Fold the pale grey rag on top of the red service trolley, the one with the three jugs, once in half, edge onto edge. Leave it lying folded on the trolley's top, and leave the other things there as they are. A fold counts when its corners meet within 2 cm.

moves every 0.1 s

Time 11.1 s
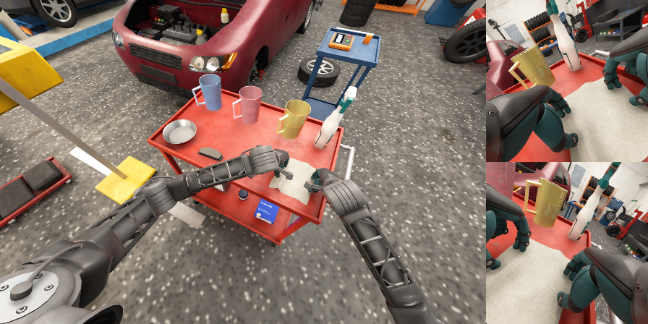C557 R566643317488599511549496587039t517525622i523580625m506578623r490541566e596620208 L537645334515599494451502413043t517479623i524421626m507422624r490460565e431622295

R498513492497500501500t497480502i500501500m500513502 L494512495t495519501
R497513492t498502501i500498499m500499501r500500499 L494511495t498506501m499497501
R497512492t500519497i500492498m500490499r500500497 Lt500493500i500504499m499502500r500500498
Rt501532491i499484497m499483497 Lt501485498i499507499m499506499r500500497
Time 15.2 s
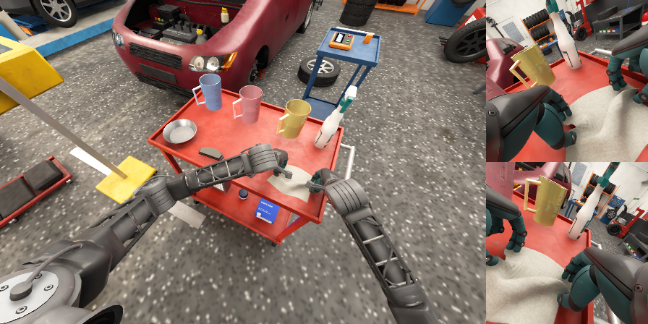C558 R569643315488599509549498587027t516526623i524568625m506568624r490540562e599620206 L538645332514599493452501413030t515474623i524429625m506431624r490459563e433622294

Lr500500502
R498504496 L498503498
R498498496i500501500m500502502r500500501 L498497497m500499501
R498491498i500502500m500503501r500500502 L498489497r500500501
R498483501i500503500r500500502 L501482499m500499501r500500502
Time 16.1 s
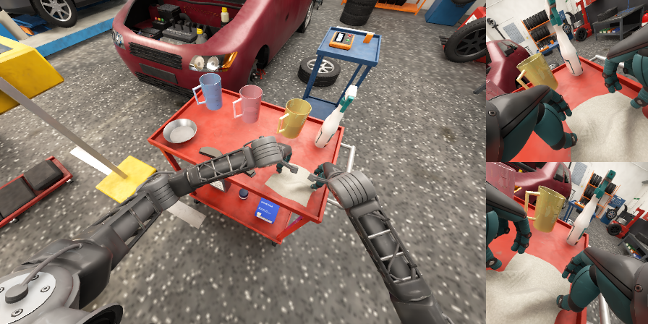C558 R568635316488599509548499587034t515522624i524571626m506571625r490541566e599617211 L540637332514599494452501413033t515477624i524429625m506429626r490459566e436619296

hold
hold
hold
hold
R502500503t500504500i500496500m500497500 L503500503499500500500t500497500i500502500m500504499
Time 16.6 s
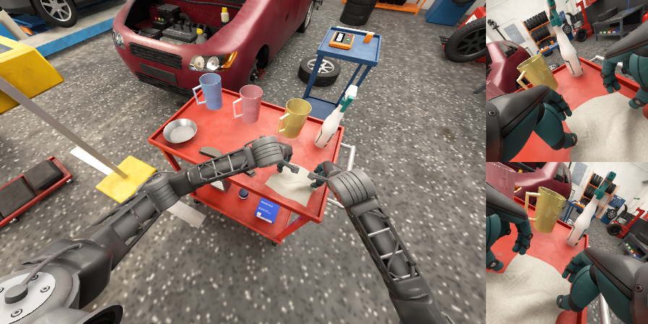C558 R568635316487599508548499587034t515522624i524571626m506571625r490541566e599617211 L540637332513599494452502413033t515477624i524429625m506429626r490459566e437619296

R503499506499500500500t500512500i500487500m500489500 L507500506t500488500i500510500m500513499
R504500508i500487500m500489500 L510500509499500500500i500510501m500512500
R505502509t500510500i500493499m500490500 L510502509t500490500i500510500m500505500
R504505508t500503500i500496499 L508505508t500496500i500505500m500503500
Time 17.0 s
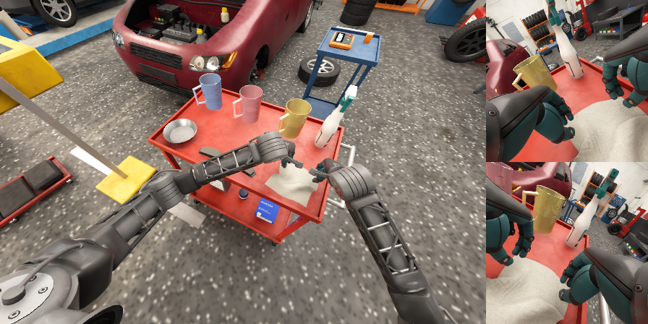C558 R570635320487599507548500587009t515535624i524559625m506559625r490541566e598616213 L544637335513599493452500413010t515465624i524441625m507440625r490459566e440618297

R503507506t500499500m500501500 L507508506t500499499
R502508504t500506498i499495499m500497499r500500499 L505508504t501489496i499506498m499508497r500500498
R501508503t499500500i500501500m500499500r500500501 L503508503t501495499i499502499m500502499r500500499
R500508502t500508498i499498500m500495499r500500499 L502508502t501489497i499505498m500504498r500500497
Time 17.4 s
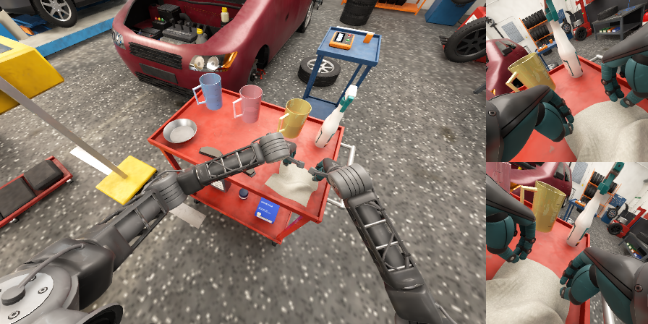C558 R570638322487599508548499587005t515537624i524557625m506557625r490541566e597617214 L546640337513599493452500413000t516458622i523445624m506445624r490459565e442618297

R500507501t501514495i499495498m500493497r500500497 L501507501t502486494i499507497m500505497r500500497
R500505500t500498501i500501501m500501501r500500501 L500504500t500503501i500498501m500499501r500500501
Rt500494502i501503501r500500502 Lt499509503i501497502m500496503
hold
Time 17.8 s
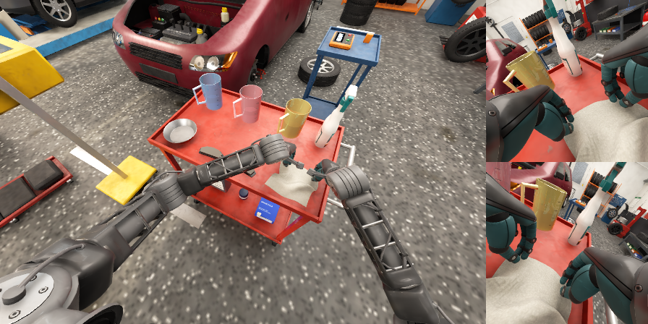C558 R570640322487599508548499587004t515538624i524557625m506557625r490540566e597618213 L546642337513599493452500413002t515460623i524443625m506444625r490459565e442618296

Rt500497501 Lm500498501
L500501499
R500503500 L500504499
R500507500 L500508499
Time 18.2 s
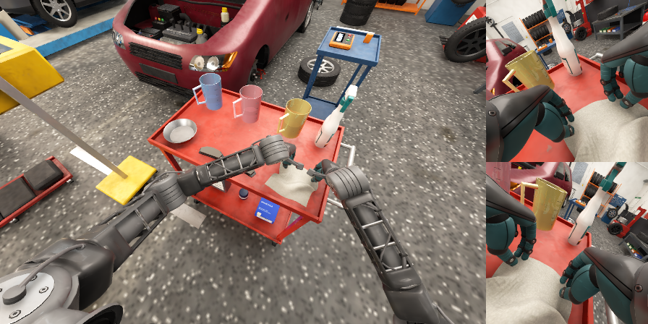C558 R570641322487599508549499587006t515536624i524558625m506557626r490541566e597618213 L546643337513599493452500413006t515463624i524443626m506443625r490459566e442619296

R500508500499500500500 L500508500
R499505500 L501505500
R499503500 L501503500
R500504500 L501503500
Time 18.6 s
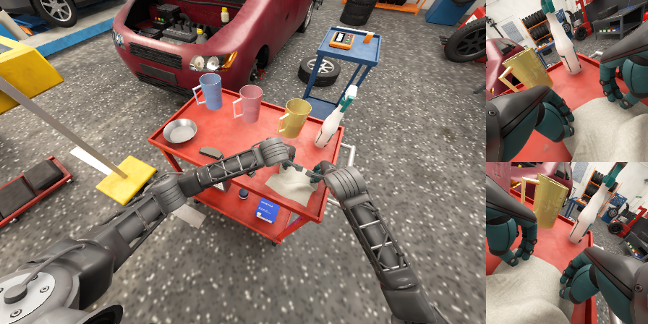C558 R570642322488599507549500587006t515536624i524558625m506557625r490541566e596618213 L546645337513599493452500413006t515464624i524443626m506443625r490459566e442620295

R500505500 L500504499
R500505500m500501500 L500505499
R501505501m500502501 L501505501
R503505504m500503502 L502505504499500501500m500498501
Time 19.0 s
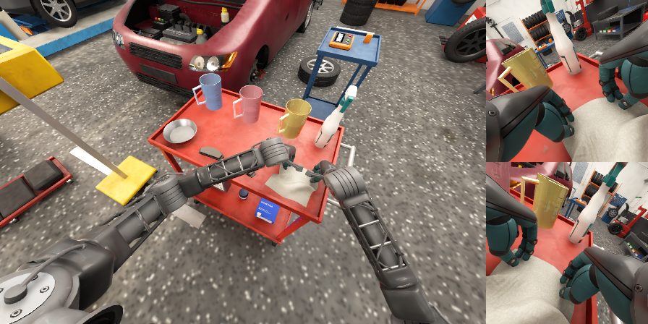C558 R571643323487599507548500588005t515536624i524558625m506555624r490541566e596619213 L547645338514599493451501413005t515463624i524443626m506444624r490459566e442620295

R506505507m500504502 L503505508
R508505510m501505502 L503505510m500497502
R508505511t499500500 L503505511m500496502
R508505511m501506503 L504505511
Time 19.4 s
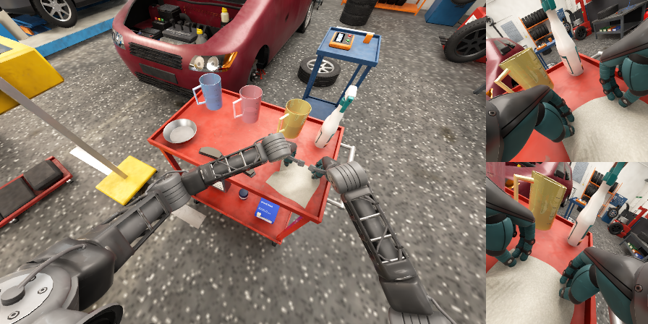C558 R574643327487599507548500588005t516536624i524558625m507556624r490541566e595617216 L549645342513599493451500413005t515463624i524443626m506445624r490459566e445618296

R509505511 L504504511
R509505511m500506503 L504505511t500501501m501495503
R508505510 L503505510
R507505509m500506504 L503505509m501495503
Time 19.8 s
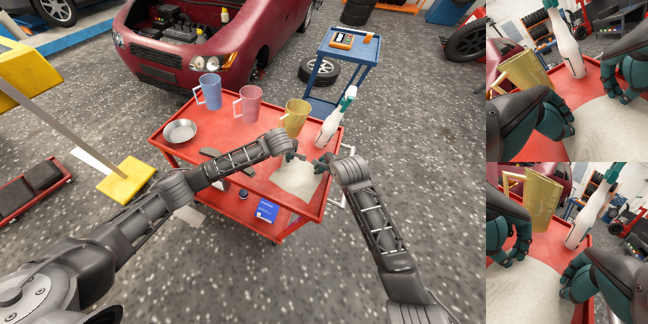C558 R577643332487599507548500588006t515536624i524558625m506556624r490541566e594616219 L551645347513599493451500413006t516464625i524443626m507444625r490459566e448616297

R506505506m500507504 L502505507t499500500
R504505504t499501500 L501505505m500495503
hold
Rm501508504
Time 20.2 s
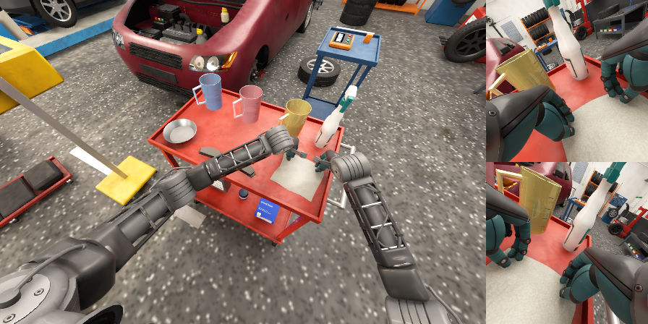C558 R579643334488599507548500588005t515537624i524558625m506556624r490541566e593615221 L552645348513599493451500413006t515464625i524443626m506444625r490459566e450615297

R500505499m501509504 Lm500494502
Rt499500500
R500504499t499494500i500505500m500515504 Lt500505499i500495500m500489502
R500499498t500482500i500517500m500529503 L498499499t500519499i500483500m500475501
R499492498m500531501 L498492499t500522498m500473500
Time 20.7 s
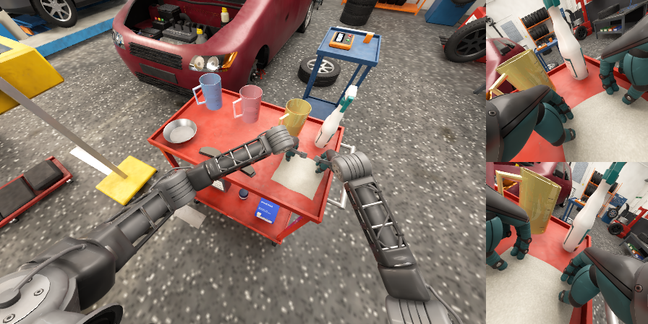C558 R579642334488599507548500588020t514530625i524564625m506567626r490541566e594614221 L551645348513599493451500413019t515469624i524437626m506434626r490459566e450615297

R498484496501500500500t501489500m499524499 L497483497501500500500t500515500m500477499
R496478493502501500500m500504498 L496477493502501499500t500503500m500498499
R494482487502501500500m500490499 L493481488502501499500t500498501m500508500
R492490482m500487500 L491489484m500511500
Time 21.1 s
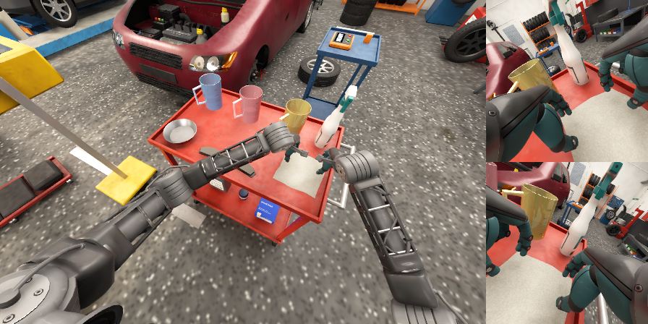C558 R577634330488599510549498587043t515519625i524574625m506581625r490541566e595614220 L549637345514599495451502413044t515482624i524426626m506421625r490459566e448615298

R490496480m500490500 L490496482
R490497480 L490499481t500499500
R491500482 L490501483
R492502483 L492502485
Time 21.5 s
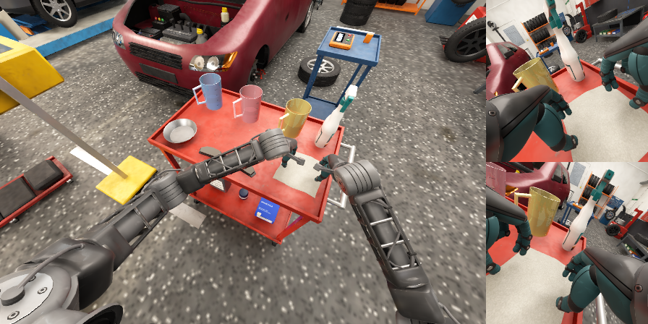C558 R573634322488599510549497587040t515519625i524574625m506574625r490541566e597616215 L545636337514599495451502413040t515481624i524426626m506425625r490459566e443617297

R493503487 L494503488
R495503491 L495503492
R497502496 L497502496
hold
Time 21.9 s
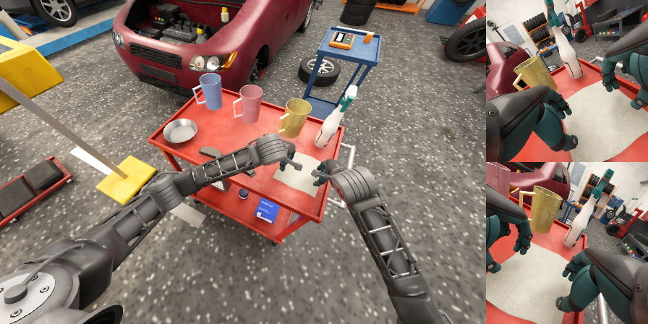C558 R571635319488599509549498587040t515519625i524574625m506574625r490541566e598618212 L543637334514599495451502413040t515481624i524426626m506425625r490459566e440619296

hold
R501500500
R501501501 L501501501
R504504506499500500500 L504504506499500500500
R506509511 L507508511
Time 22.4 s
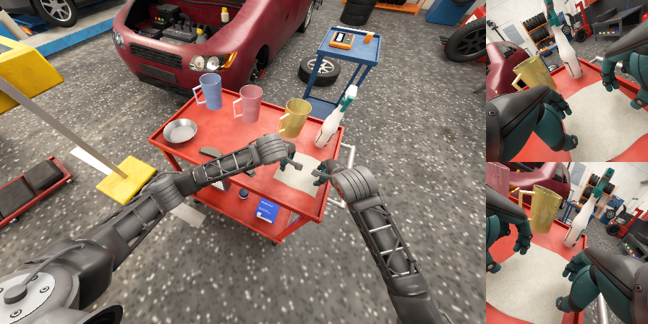C558 R572635320488599509549498587040t515519625i524574625m506574625r490541566e598618212 L544638335514599494451502413040t515481624i524426626m506425625r490459566e441619296

R506512512 L508511512499500500500
R504513509 L505513508
R501511504 L503512503
R500509501 L501510500
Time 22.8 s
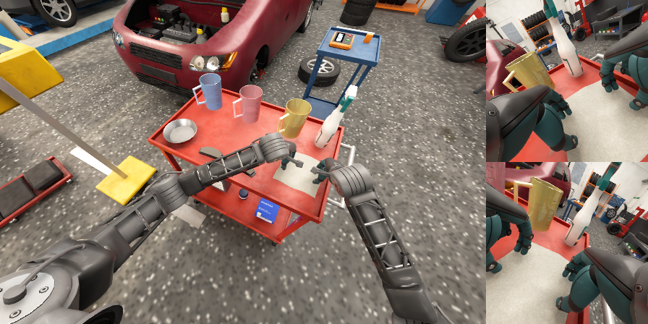C558 R574640323488599508549499587040t515519625i524574625m506574625r490541566e596618214 L546642339513599493451501413040t515481624i524426626m506425625r490459566e443619295

R500508500 L501507500
R500507500 L501507500
R500507500 L500507500
R500508500 L499507500
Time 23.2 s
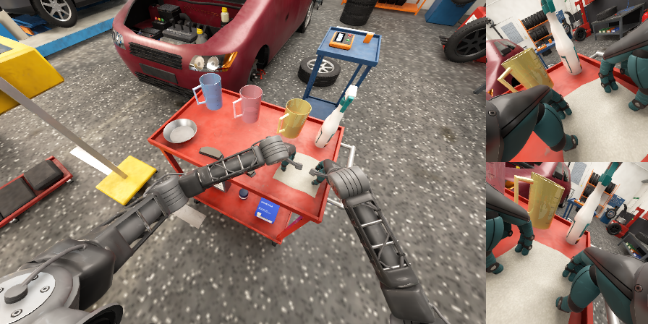C558 R574643324488599509549498587040t515519625i524574625m506573625r490541566e596619213 L547645339514599493451501413040t515481624i524426626m506426625r490459566e443620295

R500509498 L499508500
R500509497m500502501 L498509499
R500509497499500500500m500503501 L497509499
R500510497 Lt500497501
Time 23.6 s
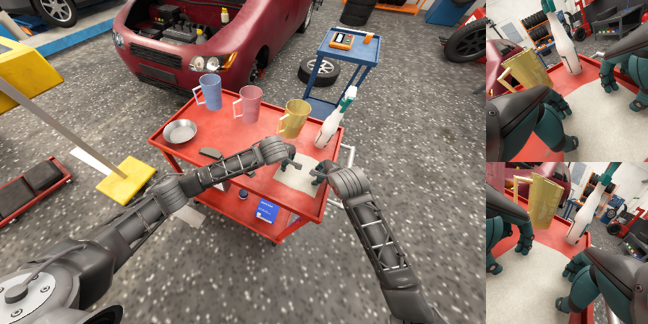C558 R573643326488599509549498587040t515518625i524574625m506572625r490541566e595620214 L546646341514599493451501413042t515483624i524426626m506426625r490459566e442621296

Rm500504501 L497510499m500499501
Rt499502500 Lt500496500
Rt499503500m500504502 L497510498m500498501
Rm500504502
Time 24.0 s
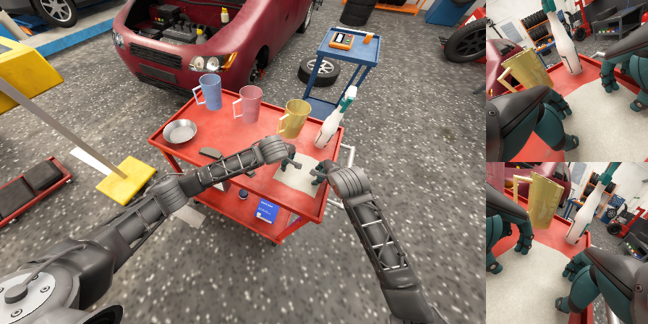C558 R574643324487599509549499587041t516518625i524574625m506573624r490541566e596619213 L547645339514599493451501413040t516482625i524426626m507426625r490459566e443620294

Lt499496500
Rt499503499m500505502
Rt499507500i500495500m500498502 Lt499494500i500506500m500504501
R501510496499500500500t499506500m500497501 L496510499
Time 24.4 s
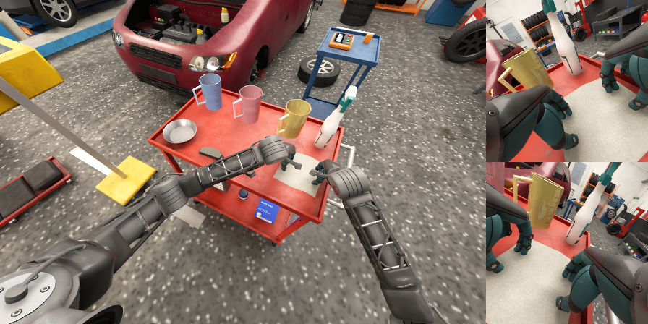C558 R574643324488599509549498587038t516520624i524573625m506572624r490541566e596619213 L547645339514599493451501413038t516479625i524427626m507426625r490459566e443620294

R502510495i500495500m500497501 Li500506500m500505500
Rt499505500i500495500m500496501 L495511498t499495500i499506500m499505500
R501511494i500495500m500496501 L495511498i500506500m499505500
Rt499504500i500495500 L495511498t498496500i500506500m500505500
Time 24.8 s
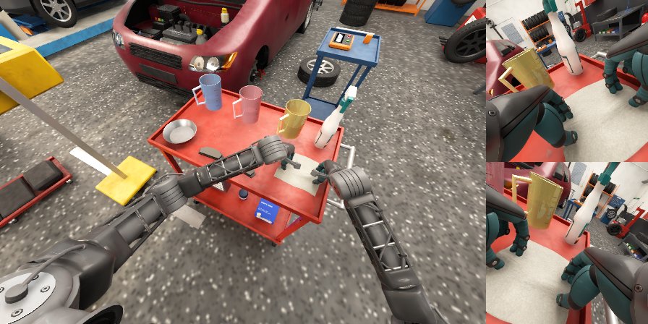C558 R575643324488599509549498587027t516525625i524566625m507567625r490541566e596619212 L546645340514599493450501413024t517474625i524436626m506434625r490459566e442620294

Rt499505500i500495500m499496501 L495512498500499501500t498496500i500506500m500504501
R500511494499501500500t499506500i500495500m499501501 Lt498496500i500507500m500504501
R500512494t499506500i500495500 Lt498495500m500505500
R500512494499500499500t498507499i500494500 L495512497500500501500t498499500i499505499m500505500
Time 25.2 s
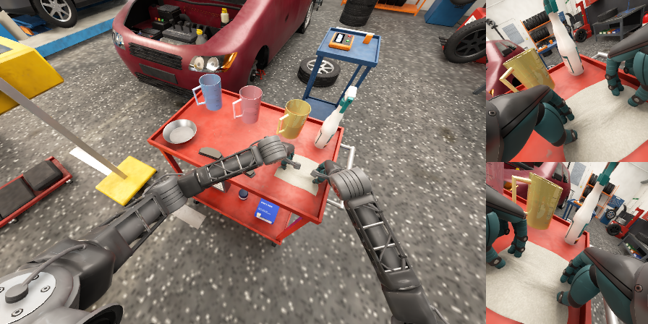C558 R573643325488599510549497587020t517528625i524560626m507567625r490541566e595620213 L545646342515599494451502413018t517472625i525441627m507439625r490459566e441621296

R501512495499500499500t498503499i500499500m500499500 Lm500505500
R501512495t499517495i498493497m499492498r500500498 L495512497500499501500t498496499i499504499m499500500
R501511495499501500500t501529488i497487494m499485495r500500497 Lt499482495i498510496m499505497r500500499
Rt502536482i497483492m499482492 Lt501469488i497517493m499511494r500500497
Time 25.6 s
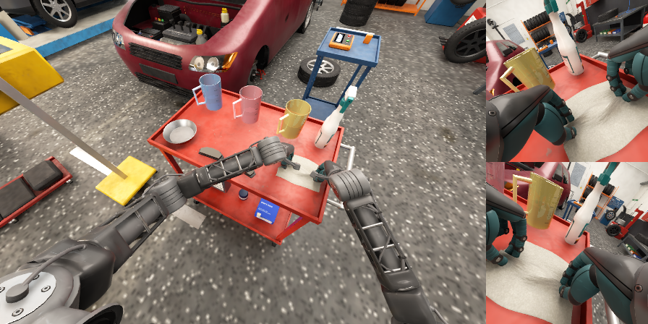C558 R575643323488599510549497587001t518540622i523554624m506558622r490541564e596620211 L546646339515599494451502413003t518464623i524446625m506445623r490459565e442621294

R501510495t501529485m499486495r500500497 Lt502464483i496520491m499515492
Rr500500497 L496509499500500501500t501470484m499512494r500500497
Rt501525486i495484493 Lr500500497
Rt501526486i495483493m499491496r500500497 Lt503472485i500520491
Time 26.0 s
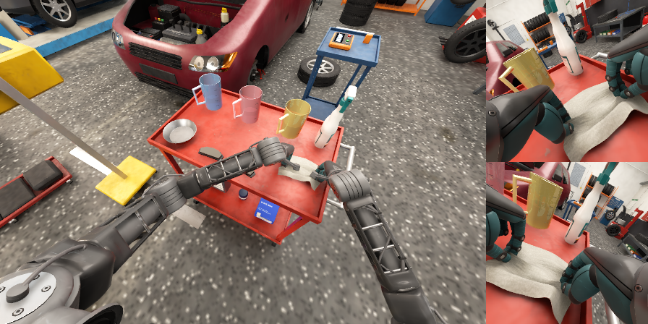C558 R574643324488599511549496587000t517546620i523555624m506554621r490541561e596620211 L546646339516599495451503413000t517459622i518446625m505450620r490459561e441621294

Lt503473486i501520492m500507497r500500497
Ri496481492r500501497 Lt502474487i500519492
Rt502521489i493486494m500490496r500501497 Lt500476489i497517493m499506498r500499497
Rt501518492i494489496m501491497 Lt499480492i496515494m499504499
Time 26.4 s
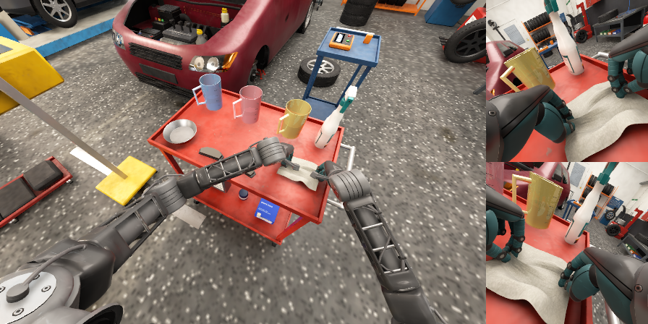C558 R575644323488599511549497587000t516554617i525547623m505551620r490542557e596620211 L546646340515599495451503413000t519459622i523447625m506451621r490459558e441621294

Rt502510496i495491497m501496499r500501498 Lt498484494i497513495m499503500r500499498
Rt499483508i498507503m501506505r500500501 Lt498486495i498513496m500502501
Ri499509502m501506505r500499507 Lt498489496i499511496m500500501r499499499
Ri500510502m501507505 Lt497492498i499510497m500499501
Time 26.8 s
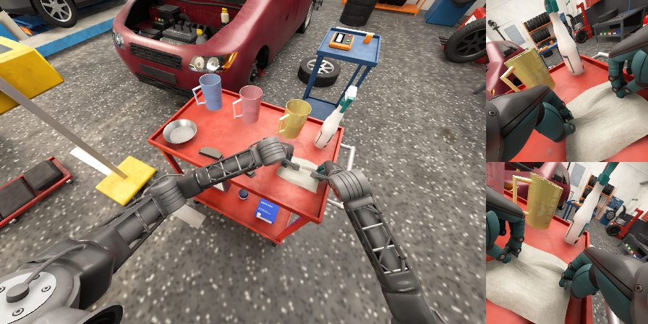C558 R575643323488599511549496587000t516553619i524551624m505551622r490541560e596620211 L546646340515599495451503413000t519460623i523447626m506451622r490457556e441621294

Ri500510502m502508505r500499506 Lt497495499i499508498m500498502
Ri499509502m502509506r500499504 Lt496497500i499507498m500497502
Rt499485505m502510506 Lt496499500i498507498r500500501
Ri499508502m502511507 Lt496499500r501501502
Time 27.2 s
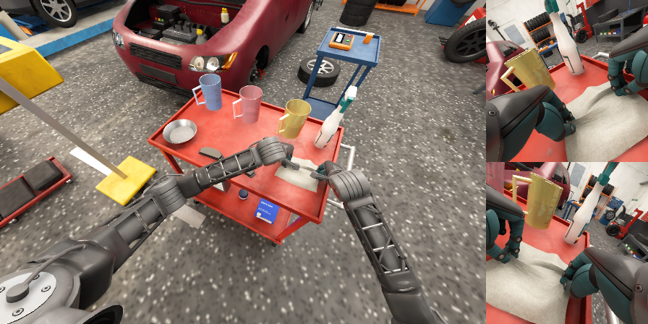C558 R575643323488599511549496587000t516553619i523555625m506551622r490540566e596620211 L546646340515599495451503413000t519461624i525447626m506449623r489457557e441621294

Rm502512507 Lt496499500r501501503
Rm502513507 Lt496500500i499505498m500497501r500501503
Rm502514507 Lr500501503
Rt497489503i500502501m501515507 Lm501497502r500501503
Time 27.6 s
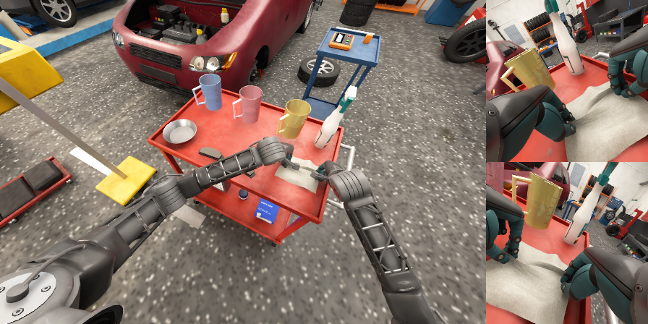C558 R575643323488599511549496587000t517546622i523559626m506551623r490540566e596620211 L546646340515599495451503413000t519462624i525448626m506448623r490459560e441621294

Rt496487504i501501501m501517508 Lt496500500r500501503
Rt496486504
Rt497489503i501500501m501518508 Li499503499r500500502
Ri501499500m501518507 Lt496500500
Rt498490503i501498500m501519507
